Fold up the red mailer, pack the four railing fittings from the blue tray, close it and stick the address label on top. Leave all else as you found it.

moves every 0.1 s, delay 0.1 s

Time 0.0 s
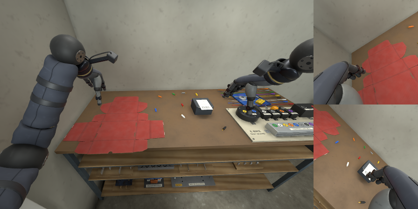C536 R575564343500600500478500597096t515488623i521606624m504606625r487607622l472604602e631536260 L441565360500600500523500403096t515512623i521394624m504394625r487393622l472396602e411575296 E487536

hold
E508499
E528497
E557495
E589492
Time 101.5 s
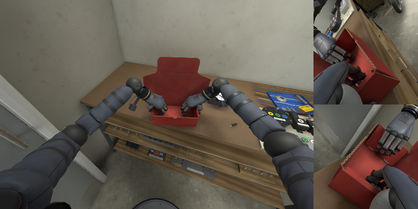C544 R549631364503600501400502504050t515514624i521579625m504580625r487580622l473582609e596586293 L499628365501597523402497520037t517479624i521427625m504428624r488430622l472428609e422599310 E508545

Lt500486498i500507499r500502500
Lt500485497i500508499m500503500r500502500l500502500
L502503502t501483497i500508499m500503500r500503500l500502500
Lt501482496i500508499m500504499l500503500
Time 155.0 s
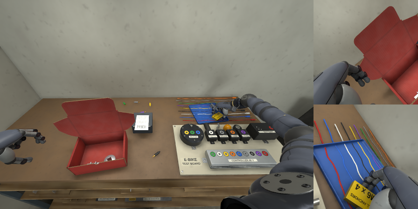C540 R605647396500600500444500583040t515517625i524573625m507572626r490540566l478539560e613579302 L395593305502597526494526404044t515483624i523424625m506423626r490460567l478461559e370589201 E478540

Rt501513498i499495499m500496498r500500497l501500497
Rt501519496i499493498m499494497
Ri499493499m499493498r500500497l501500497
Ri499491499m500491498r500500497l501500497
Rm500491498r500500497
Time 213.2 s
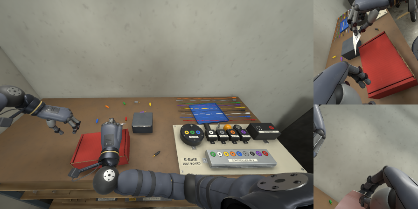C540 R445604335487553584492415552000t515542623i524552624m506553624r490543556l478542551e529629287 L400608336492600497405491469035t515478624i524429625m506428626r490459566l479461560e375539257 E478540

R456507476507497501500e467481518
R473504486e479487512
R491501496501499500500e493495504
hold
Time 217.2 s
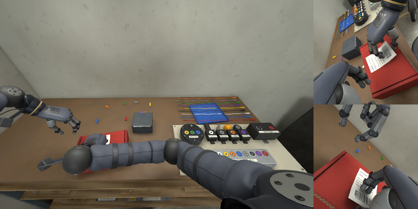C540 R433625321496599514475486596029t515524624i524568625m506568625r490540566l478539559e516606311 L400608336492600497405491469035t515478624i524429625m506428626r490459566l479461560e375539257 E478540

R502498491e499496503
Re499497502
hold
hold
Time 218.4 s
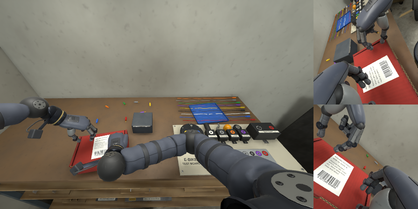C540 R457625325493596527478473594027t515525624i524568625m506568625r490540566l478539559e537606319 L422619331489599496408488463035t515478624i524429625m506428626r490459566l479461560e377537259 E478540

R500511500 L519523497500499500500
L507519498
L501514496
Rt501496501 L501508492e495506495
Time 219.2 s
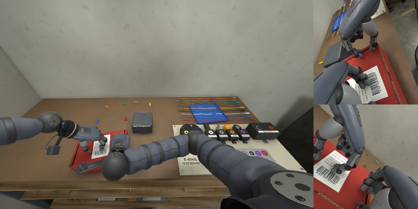C539 R457626325493596526478473594024t515529624i524568625m506568625r490540566l478539559e538606320 L429627324490599497408489461032t515478624i523432625m506430624r490459566l479461560e376539259 E478540

Rt501492501 L506507486499501499500i502495501e494508493
Rt501492501 L508507492500501496500i502494501e494511494
L509507498500500495500m501496502e496511497
Rt501492502 L510507503501500495500i502492502
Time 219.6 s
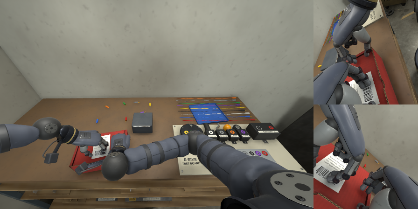C539 R457627325493596526478473594025t514528624i524568625m506568625r490540566l478539559e538606320 L432628321494600499408494461031t515478624i524433624m506431624r490459566l479461560e374542256 E478540

Rt502491502 L506507509i502491502m501494502
L499506515499501499500i501490502m500493503
Rt502489502 L496506519m500493503
L494507519i500491501
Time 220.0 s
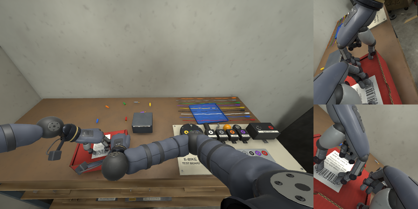C539 R457626326493596527478472594025t515528624i524568625m506568625r490540566l478539559e538606320 L434627325498600499408498462034t515478624i525428625m507429625r490459566l479461560e374546259 E478540

Rt502488502 L493508519i500494501
L493508520i499496501m500495502
R499507501500500499500t501487501 L493508520i499498501
L493509520i498499501m499495502
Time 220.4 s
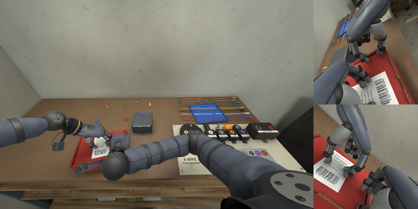C539 R457626326493596527478472594025t515528624i524568625m506568625r490540566l478539559e538606320 L432627333499600499407499462037t515478624i525424626m507428625r490459566l479461560e376548263 E478540

Rt501486501 L493509520i498500500
L492509519i498501500
Rt501486502 L493509513i498502500
Rt501486502 Li499502500
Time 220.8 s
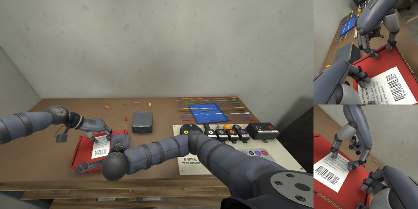C539 R457626326493596527478472594026t516527624i524568625m506568625r490540566l478539559e538606320 L431627339499600499407499462037t515478624i524425626m506428625r490459566l479461560e379550266 E478540

Rt501485502 Li499502500
Rt500485502 Li499503500
R499504500 L495507501
R501490501500500499500t500485502 L492492500i499503499m500497502
R505476503501500499500 L486476497i500504499
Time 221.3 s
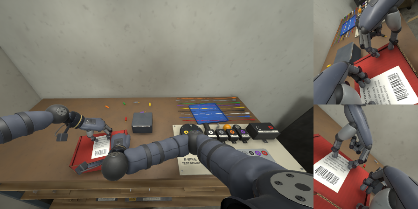C539 R457626325493596527478472594030t516523625i524568625m506568625r490540566l478539559e538606320 L431626339499600499407499462037t515478624i523427626m506426626r490459566l479461560e379549265 E478540

R514470507503500501500t499499500 L476469492i501501499m500501499
R526474509505500501500t499509499e521483515 L466473485m500503498
R533478512506500501500t500511499e530477519 L460479482m500503498
R535481514506500501500t500509499e535479515 L457482483500500500500m500502499
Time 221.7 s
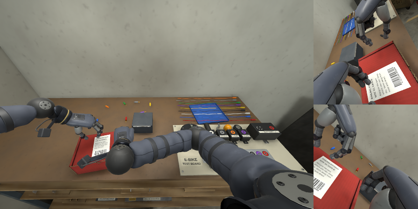C539 R465614329493595532478467592034t515519625i524568625m506568625r490540566l478539559e545599326 L419615334497600499408497462035t515478624i524429625m506427626r490459566l479461560e373544255 E478540

R536483515506500501500e539485508 L456484483
R533485514506500501500e538488504 L456484483
R521490508 L457483482
R508497503 L460484483
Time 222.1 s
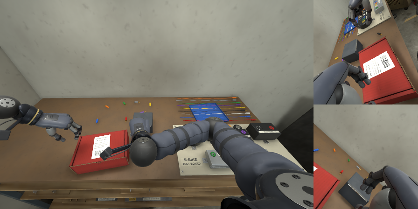C540 R480607335491591540479459589028t515525624i524568625m506568625r490540566l478539559e560593328 L400608327498600499408498462035t515478624i524429625m506428625r490459566l479461560e368543243 E478540

R500500501 L474491490
L490498497
hold
hold
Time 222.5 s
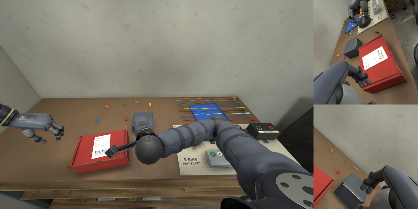C539 R480607335491591540479459589028t515525624i524568625m506568625r490540566l478539559e561593328 L391604323498600499408498462035t515478624i524429625m506428625r490459566l479461560e367543240 E478540

hold
hold
L499501499
hold
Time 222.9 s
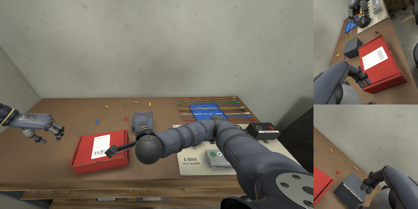C539 R480607335491591540479459589028t515525624i524568625m506568625r490540566l478539559e560593328 L391604323498600499408497462035t515478624i524429625m506428625r490459566l479461560e367542240 E478540

L500500500
hold
hold
hold
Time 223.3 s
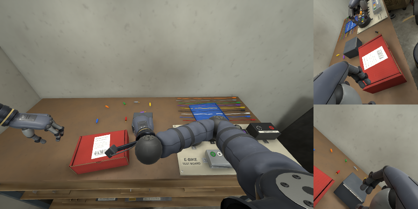C540 R480607335491591540479459589028t515525624i524568625m506568625r490540566l478539559e560593328 L391604323498600499408497462035t515478624i524429625m506428625r490459566l479461560e367543240 E478540

hold
hold
hold
hold
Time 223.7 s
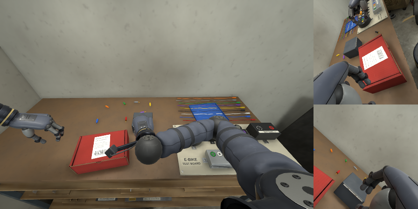C540 R480607335491591540479459589028t515525624i524568625m506568625r490540566l478539559e560593328 L391604323498600499408497462035t515478624i524429625m506428625r490459566l479461560e367543240 E478540

hold
hold
hold
hold
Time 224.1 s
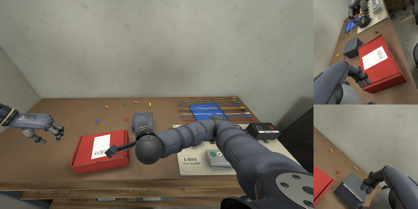C540 R480607335491591540479459589028t515525624i524568625m506568625r490540566l478539559e560593328 L391604323498600499408497462035t515478624i524429625m506428625r490459566l479461560e367543240 E478540

done
